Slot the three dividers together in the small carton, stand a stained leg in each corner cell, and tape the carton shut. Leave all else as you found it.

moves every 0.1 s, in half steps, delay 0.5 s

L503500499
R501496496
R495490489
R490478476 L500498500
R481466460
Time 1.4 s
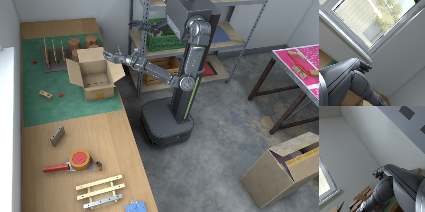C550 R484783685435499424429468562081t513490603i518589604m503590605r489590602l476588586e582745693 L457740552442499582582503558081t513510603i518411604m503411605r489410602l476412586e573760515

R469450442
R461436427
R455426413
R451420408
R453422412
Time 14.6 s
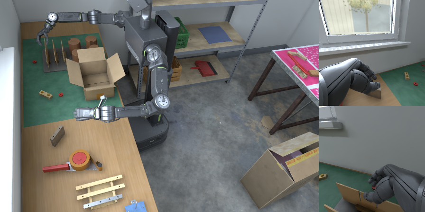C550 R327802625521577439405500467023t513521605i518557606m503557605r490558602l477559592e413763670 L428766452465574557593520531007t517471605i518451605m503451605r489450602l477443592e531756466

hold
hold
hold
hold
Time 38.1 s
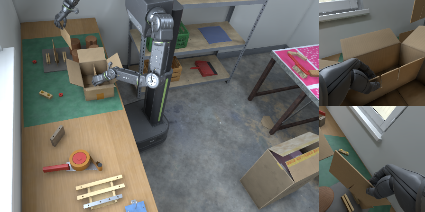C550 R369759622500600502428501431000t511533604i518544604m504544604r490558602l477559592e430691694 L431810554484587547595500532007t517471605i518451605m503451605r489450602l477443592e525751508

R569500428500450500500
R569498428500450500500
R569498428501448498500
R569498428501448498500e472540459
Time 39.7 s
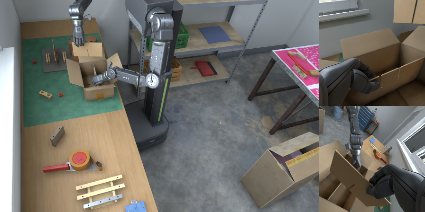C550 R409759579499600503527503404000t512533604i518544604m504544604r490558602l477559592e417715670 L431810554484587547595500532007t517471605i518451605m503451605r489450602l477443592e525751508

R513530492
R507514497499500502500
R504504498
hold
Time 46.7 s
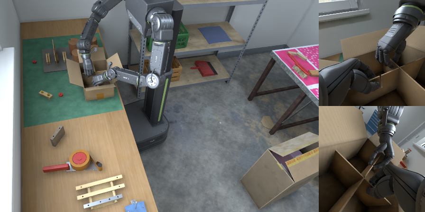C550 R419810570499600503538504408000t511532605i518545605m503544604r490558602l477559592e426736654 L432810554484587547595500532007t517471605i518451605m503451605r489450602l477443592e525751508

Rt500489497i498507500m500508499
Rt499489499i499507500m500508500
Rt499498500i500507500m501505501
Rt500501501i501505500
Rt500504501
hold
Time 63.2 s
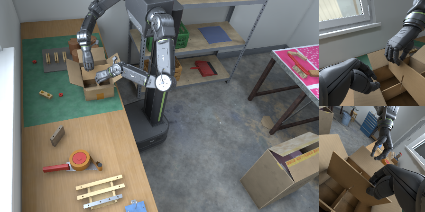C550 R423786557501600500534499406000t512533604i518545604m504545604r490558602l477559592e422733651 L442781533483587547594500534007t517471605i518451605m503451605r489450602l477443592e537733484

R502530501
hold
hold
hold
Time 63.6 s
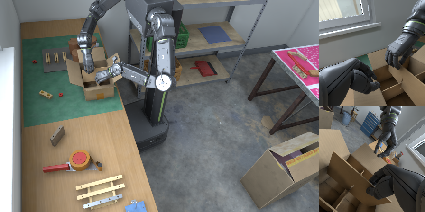C550 R423793557501600500534499406000t512533604i518545604m504545604r490558602l477559592e424735650 L442781533483587547594500534007t517471605i518451605m503451605r489450602l477443592e537733484

hold
hold
R501502503
R501504503
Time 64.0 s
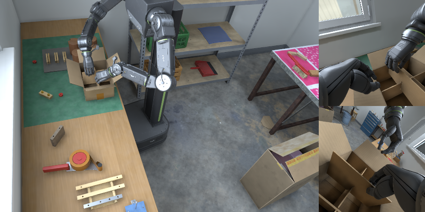C550 R423796557501600500534499406000t512533604i518545604m504545604r490558602l477559592e425736649 L442781533483587547594500534007t517471605i518451605m503451605r489450602l477443592e537733484

R502506501
R502506501
R502506501
R502504501
R502504501
hold
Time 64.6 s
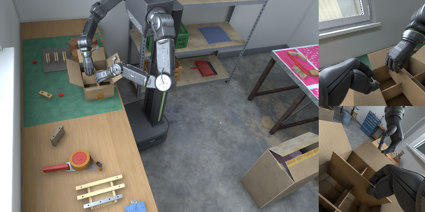C550 R423796557501600500534499406000t512533604i518545604m504545604r490558602l477559592e425737649 L442781533483587547594500534007t517471605i518451605m503451605r489450602l477443592e537733484

hold
hold
R502504501
R502510501
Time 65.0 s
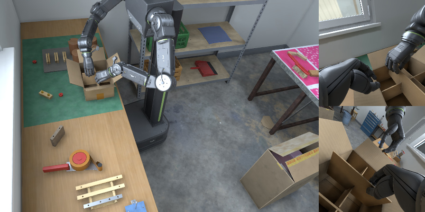C550 R423797557501600500534499406000t512533604i518545604m504545604r490558602l477559592e425737649 L442781533483587547594500534007t517471605i518451605m503451605r489450602l477443592e537733484

R502520501
R502530501
R502540501
R502546501
R502546501
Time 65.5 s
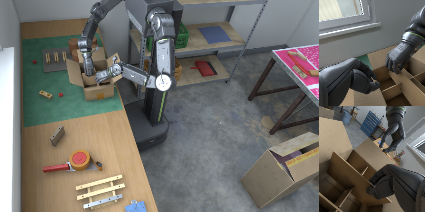C550 R423798557501600500534499406000t512533604i518545604m504545604r490558602l477559592e425737649 L442781533483587547594500534007t517471605i518451605m503451605r489450602l477443592e537733484

R502542501
R502534501
R502524501
hold
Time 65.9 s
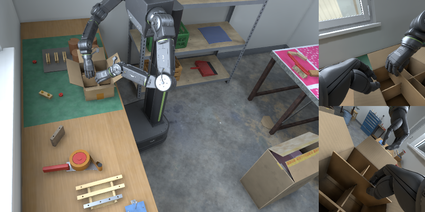C550 R423803557501600500534499406000t512533604i518545604m504545604r490558602l477559592e427739647 L442781533483587547594500534007t517471605i518451605m503451605r489450602l477443592e537733484

hold
hold
hold
Rt498488500i500507500m500508499
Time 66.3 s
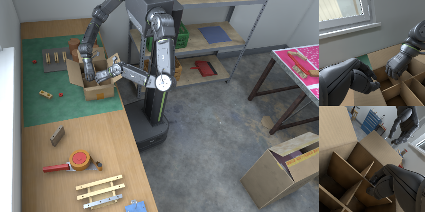C550 R423810557501600500534499406000t512533604i518545604m504545604r490558602l477559592e428740646 L442781533483587547594500534007t517471605i518451605m503451605r489450602l477443592e537733484

Rt498485499i499507500m501508499
Rt498485499i499507500m501508499
Rt499492500i500508500m500509501
Rt500500501i500506501m499505502
Rt500503501
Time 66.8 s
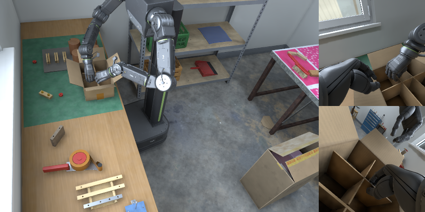C550 R423811557501600500534499406005t511530604i518547604m504548603r490558602l477559592e428741645 L442781533483587547594500534007t517471605i518451605m503451605r489450602l477443592e537733484

Ri500501501m499500502
Rt500502500
R502500501
hold
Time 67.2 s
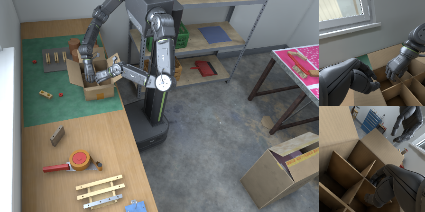C550 R423811557501600500534499406025t509519604i518556604m504557603r490558602l477559592e428741645 L442781533483587547594500534007t517471605i518451605m503451605r489450602l477443592e537733484

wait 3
Re514512500
Re534526499
Re551536496
Re562540491
Re564540488
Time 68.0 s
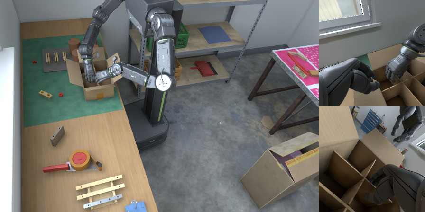C550 R423811557501600500534499406022t510522604i518557605m503557605r490558602l477559592e428741645 L442781533483587547594500534007t517471605i518451605m503451605r489450602l477443592e537733484

hold
hold
hold
hold
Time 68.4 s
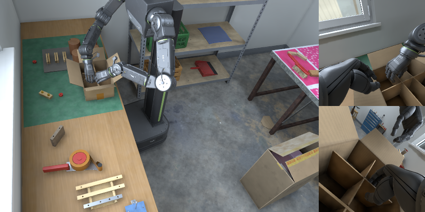C550 R423811556501600499534499406022t510522604i518557605m503557605r490558602l477559592e435745645 L442781533483587547594500534007t517471605i518451605m503451605r489450602l477443592e537733484

hold
R501496503 L503498499
R501488503 L503494495
R502474504 L505486486
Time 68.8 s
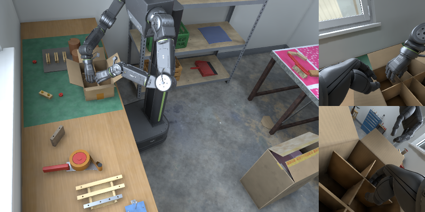C550 R423811557501600500534499406022t510522604i518557605m503557605r490558602l477559592e440749644 L442781533483587547594500534007t517471605i518451605m503451605r489450602l477443592e537733484

R502448501e497496512 L506474470
R502424501 L508460452
R502398501 L511448430502502501500
R498382503 L513442410502504501500
R484376506 L516444392502506501500
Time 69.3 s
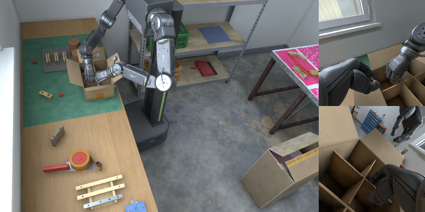C550 R423810557501600500534499406022t510522604i518557605m503557605r490558602l477559592e440749645 L442781532483587547594500534007t517471605i518451605m503451605r489450602l477443592e537732484

R464380509e446462511 L517450383504508501500
R428404516e433450510 L518460374504510501500
R396434521e433448502 L517468369506512502500
R373462527 L517472366506512502500
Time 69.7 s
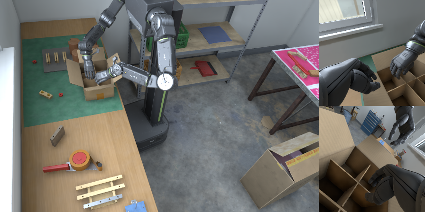C550 R423795557500600499533499406022t510522604i518557605m503557605r490558602l477559592e438747647 L443774522484586548594500533007t517471605i518451605m503451605r489450602l477443592e540723477

R361482533e442452492 L515474365507512505500
R364492550e449450504 L516474368507512505500
R378496572e460454519 L517476373507512505500
R418500602499502502500e484462555 L515476389507512505500
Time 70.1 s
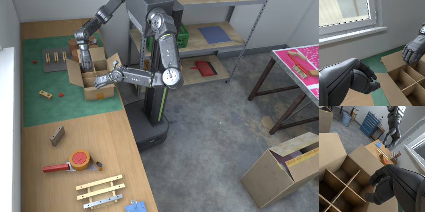C550 R416781558500600499534499406022t510522604i518557605m503557605r490558602l477559592e429740649 L446768506486586550596499528007t517471605i518451605m503451605r489450602l477443592e544707470

R463502625 L513478407507512505500
R510504638 L512484433
R543504639 L509488455501506503500
R564504636 L506494477
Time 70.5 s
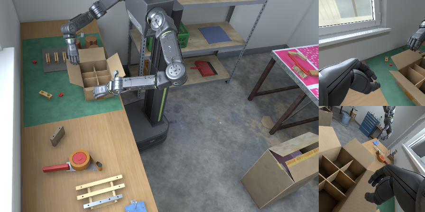C550 R395778564501600500534499406022t510522604i518557605m503557605r490558602l477559592e421733649 L448765484489584553598499522007t517471605i518451605m503451605r489450602l477443592e545700468

R572504635e560450624
R576504633
R578506634 L501498498500500500500
R578506634
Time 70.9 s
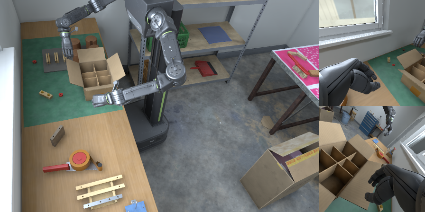C550 R389778582500600499533499406022t510522604i518557605m503557605r490558602l477559592e424728666 L450762470491582557599500516007t517471605i518451605m503451605r489450602l477443592e544701468

R576510633 L502498501
R567520626503500499500
R555534618
R536550603
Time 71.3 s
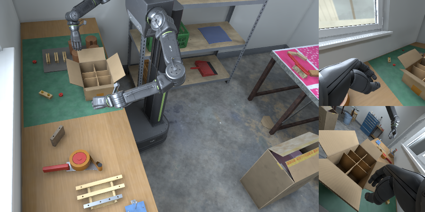C550 R401779606500600499533499405022t510522604i518557605m503557605r490558602l477559592e434718686 L451761467491582557599500515007t517471605i518451605m503451605r489450602l477443592e544702468

R522558588
R511552566
R504542547
R504526527
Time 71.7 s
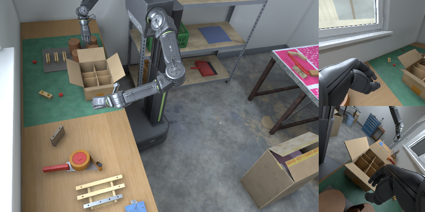C550 R411781624500600499532499405022t510522604i518557605m503557605r490558602l477559592e437697698 L451761467491582557599500515007t517471605i518451605m503451605r489450602l477443592e544702468

hold
hold
hold
hold
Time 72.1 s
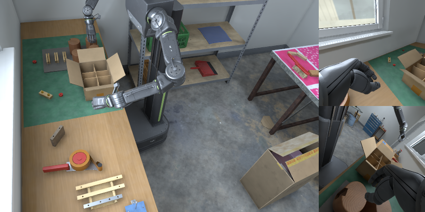C550 R414790638500600500533500405022t510522604i518557605m503557605r490558602l477559592e438695699 L451761467491582557599500515007t517471605i518451605m503451605r489450602l477443592e544702468

Rt497485500i501492500m500510500r500491500l500489500
Rt495476500i500485495m500514502r500486495l501487498
Ri500485495m500516503r501486494l502487497
Rt498487499i499486493m500516501r501487493l504488496
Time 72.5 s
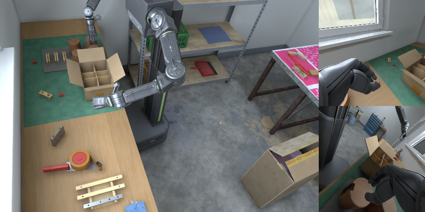C550 R414792639500600500533500405022t510522604i518557605m503557605r490558602l477559592e439696699 L451761467491582557599500515007t517471605i518451605m503451605r489450602l477443592e544702468

Ri499487492m500516499r502488492l505489495
Ri499489493m500517499r502488491l505490494
Ri499493493m500516497r502489491l504490493
Rt500499500i499496495m500516496r502490490l504491492
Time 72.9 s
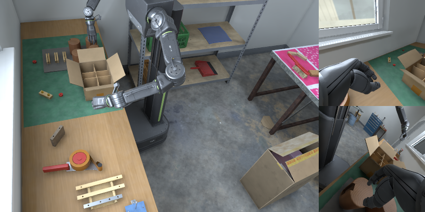C550 R414792639500600500533500405044t505500604i518542601m503573608r490543597l478545590e439696699 L451761467491582557599500515007t517471605i518451605m503451605r489450602l477443592e544702468

Ri499497495m500516494r501491489l504492492
Ri500498495m500514494r501492489l504494492
Ri500498495m500510495r500495490l503496493
Ri500498495m500506497r500497492l503498494
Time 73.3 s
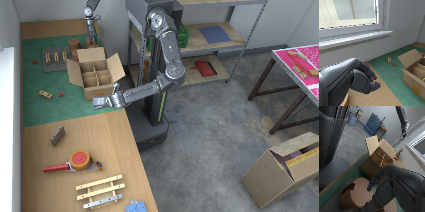C550 R414792639500600500533500405051t505497604i516529592m503593606r492529587l483531582e439696699 L451761467491582557599500515007t517471605i518451605m503451605r489450602l477443592e544702468

Ri500499495r500499494l503499495
Ri500499495r500500495l503500495
R502500501i500499495r500501495l502500496
R502506501i500500495r499501496l502500496
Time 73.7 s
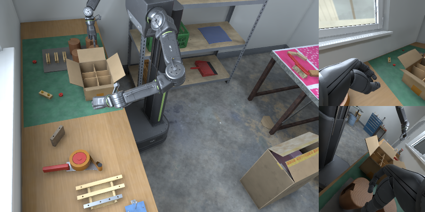C550 R414792639500600500533500405059t505496604i516526585m503610599r493520574l485523572e439696699 L451761467491582557599500515007t517471605i518451605m503451605r489450602l477443592e544702468

R500516500i500500495r499501496l502500496
R498534499i500500495r499502496l502501496
R499550497i500500495r500502496l502501496
R499562497i500500495r500502496l502501496
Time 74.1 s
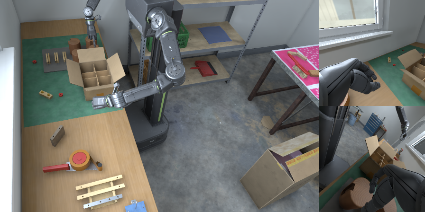C550 R414792639500600500533500405059t505496604i516525580m503612598r494519568l485523567e439696699 L451761467491582557599500515007t517471605i518451605m503451605r489450602l477443592e544702468

R501564498i500501496r499502496l502501495
R501554498i500501496r499502496
R503540499i500501496r499502497l501501496
R503524499i500501496r499503497l501501496
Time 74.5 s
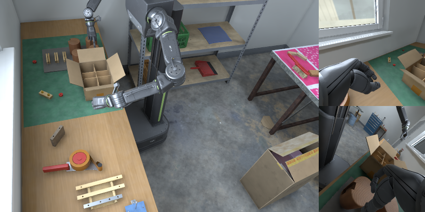C550 R414796639500600500533500405059t505496604i516525573m503612598r493521562l485523563e441702698 L451761467491582557599500515007t517471605i518451605m503451605r489450602l477443592e544702468

Ri500502496r499503497l501501496
Ri500502496r499503497l501502496
Ri500502496r499503497l501502496
Ri501502496r500503497l500502497
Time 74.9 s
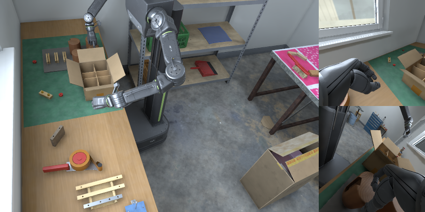C550 R414805639500600500533500405060t505496604i516526567m503612598r493524557l485524558e445712696 L451761467491582557599500515007t517471605i518451605m503451605r489450602l477443592e544702468

Ri501502496r500503497l500502497
Rt501505500i501502497m500492504r499503498l500502497
Ri500503497m500484507l500502497
Ri500503497m500484506l500502497
Rt500501500i500503497m500484505l500502497
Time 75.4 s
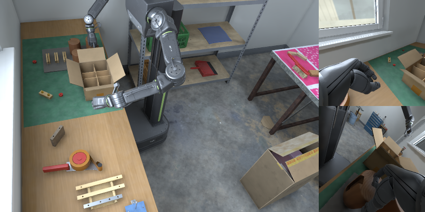C550 R414807639500600500533500405061t505496604i516529561m503612598r492528552l484527552e445714695 L451761467491582557599500515007t517471605i518451605m503451605r489450602l477443592e544702468

Rt501501500i500503497m500484503l500503497
Rt502501501m500484503
Rt503504501m500483502
Rt504507501m500483502
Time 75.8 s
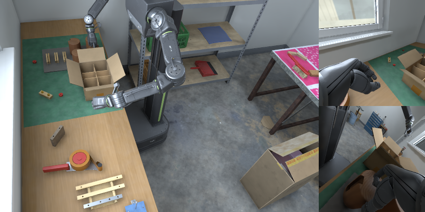C550 R414807639500600500533500405053t506501604i517532557m503601603r492531549l483529549e445714695 L451761467491582557599500515007t517471605i518451605m503451605r489450602l477443592e544702468

Rt504513502m500484502
Rt504517501m501484501
hold
hold
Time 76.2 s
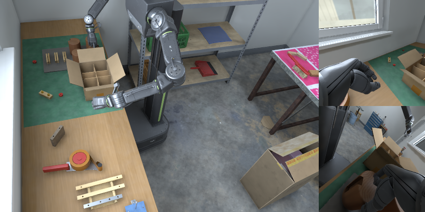C550 R414807638500600500533500405055t507496604i517535553m503592606r491532549l482532545e445714695 L451761467491582557599500515007t517471605i518451605m503451605r489450602l477443592e544702468

hold
hold
Re517516500
Re541538497
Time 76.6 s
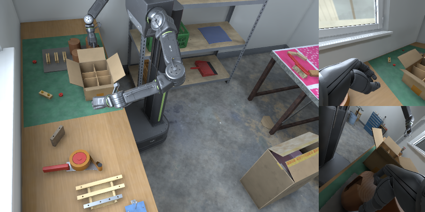C550 R414807639500600500533500405054t512497604i517535553m502591606r491532550l482532545e445714695 L451761467491582557599500515007t517471605i518451605m503451605r489450602l477443592e544702468

Re562558491
R502500501e576572482
Rt497504500e581582471
Rt497506501e583586457
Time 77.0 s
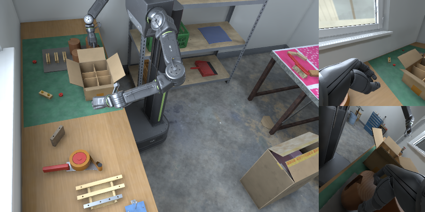C550 R414807639500600500533500405053t513497604i517535553m502591606r491532550l482532545e445714695 L451761467491582557599500515007t517471605i518451605m503451605r489450602l477443592e544702468

Rt497508501e582590445
R501500506t497512501e576588431
Rt498517501e557572438
Rt498521501
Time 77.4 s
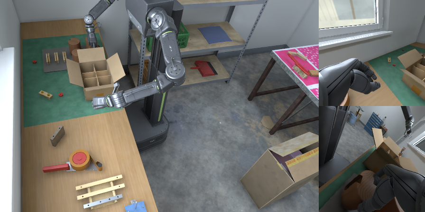C550 R414807638500600500533500406054t513497604i517535553m503591606r491532550l482532545e456724693 L451761467491582557599500515007t517471605i518451605m503451605r489450602l477443592e544702468

hold
hold
hold
hold
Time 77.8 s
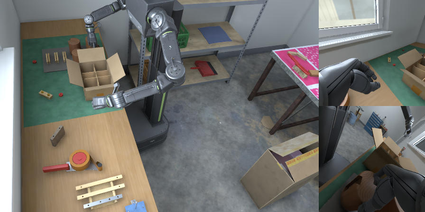C550 R414807639500600500533500405054t511496604i517535553m503591606r491532550l482532545e468738684 L451761467491582557599500515007t517471605i518451605m503451605r489450602l477443592e543702468

R502488501
R502474501e496482519
R501448503e489460541
R501420503e481436562
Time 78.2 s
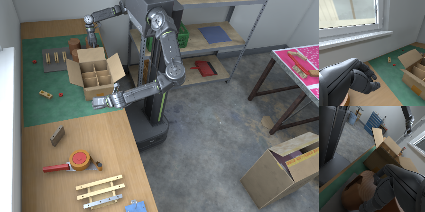C550 R414807639500600500533500405053t510498604i517535553m503592605r491532550l482532545e470740682 L451761467491582557599500515007t517471605i518451605m503451605r489450602l477443592e544702468

R502386504e470408579
R503364502e463384586
R504352501e459370581
R505348496e467382565
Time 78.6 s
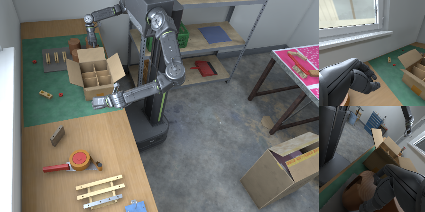C550 R414802639500600500532500405053t510498604i517535553m503592605r491532550l482532545e469738684 L450761467491582557599500515007t517471605i518451605m503451605r489450602l477443592e544702468

R506348487498502499500e474396548
R506354473498504499500e481424531
R509378441498512499500e473450515
R514410405498520499500e458476501
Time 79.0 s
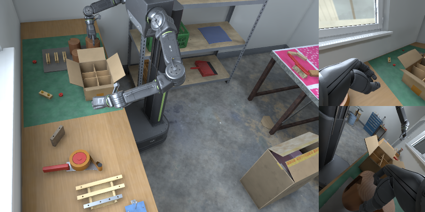C550 R414782640499600501532501405053t510498604i517535553m503592605r491532550l482532545e465722697 L451761468491582557599500515007t517471605i518451605m503451605r489450602l477443592e544702468

R516446378498526499500e435482492
R517472362497530501500e407472480
R517488369497530501500e395458476
R517494383497528501500
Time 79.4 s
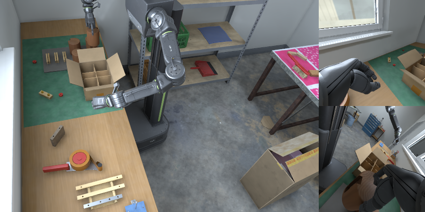C550 R414762636499600500530500405053t510498604i517535553m503592605r491532550l482532545e461708703 L451761468491582557599500515007t517471605i518451605m503451605r489450602l477443592e544702468

R515496396496526499500
R516498392497528501500
R516498375497530501500
R516496356497532501500
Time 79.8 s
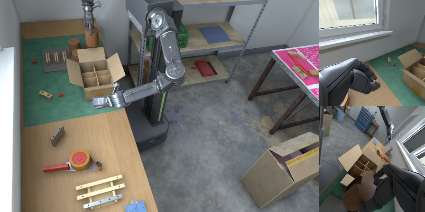C550 R417756613500600501514501401053t510498604i517535553m503592605r491532550l482532545e448703701 L450761467491582557599500515007t517471605i518451605m503451605r489450602l477443592e544702468

R517492344496532502500e459648351
R517490342498534503500e445606343
R518490343499534502500e435568344
R519496348499534502500e432540344
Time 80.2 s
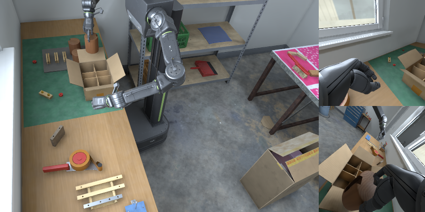C550 R419757596501600501498501400053t510498604i517535553m503592605r491532550l482532545e438712693 L451761468491582557599500515007t517471605i518451605m503451605r489450602l477443592e544702468

R520504354499532502500e436520349
R518524372498528503500e446504371
R516546392498522503500e458494396
R510566422499516502500e480500430
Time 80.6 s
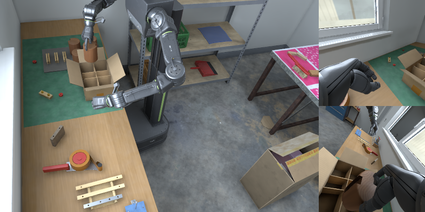C550 R421756574501600501482501402053t510498604i517535553m503592605r491532550l482532545e431732669 L451761467491582557599500515007t517471605i518451605m503451605r489450602l477443592e544702468

R506578448497510501500e501510457
R503572471e512516479
R503556488
R502534497
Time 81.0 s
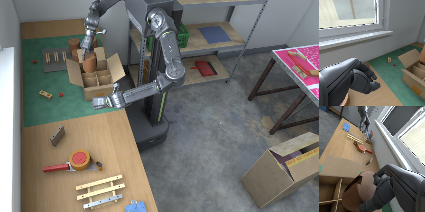C550 R424761551500600501465501406053t510498604i517535553m503592605r491532550l482532545e422734647 L451761467491582557599500515007t517471605i518451605m503451605r489450602l477443592e544702468

R502516501
hold
hold
hold
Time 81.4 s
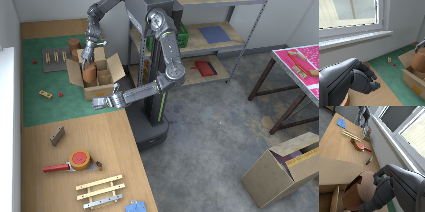C550 R424772545500600500462500407053t510498604i517535553m503592605r491532550l482532545e422736642 L451761467491582557599500515007t517471605i518451605m503451605r489450602l477443592e544702468

hold
hold
hold
R499496504
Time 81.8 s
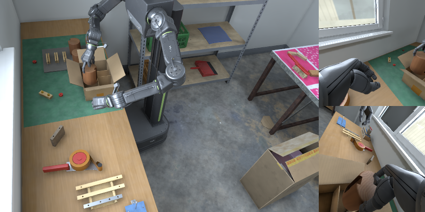C550 R424773545500600500462500407053t510498604i517535553m503592605r491532550l482532545e423737642 L451761467491582557599500515007t517471605i518451605m503451605r489450602l477443592e544702468

hold
hold
hold
R501500503500500500500
